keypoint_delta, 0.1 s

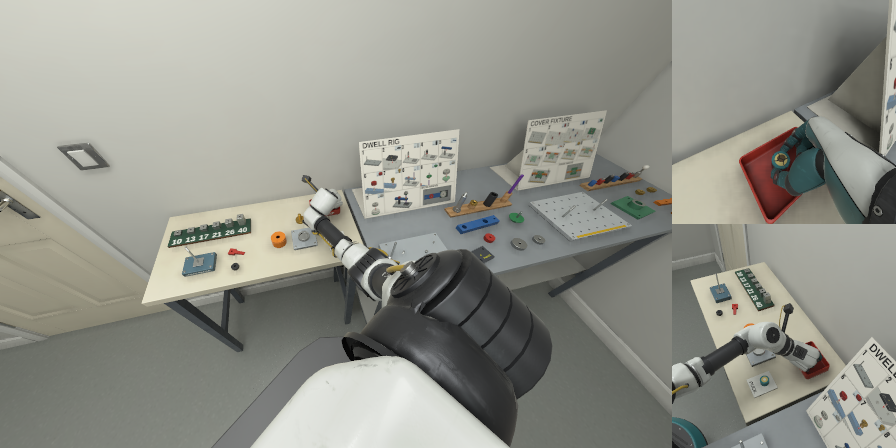R -54 669 690, -38 87 32, 65 0 76, 14, tips 15 27 124, 15 67 125, 6 45 63, -10 42 56, -22 42 51. Base. Head -47 49. Camera 694, 0 76 65, 100 0 0

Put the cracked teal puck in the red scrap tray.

R500503499509500512491500491t500507499i501493498m500500502r500500500l500500500 B500500500
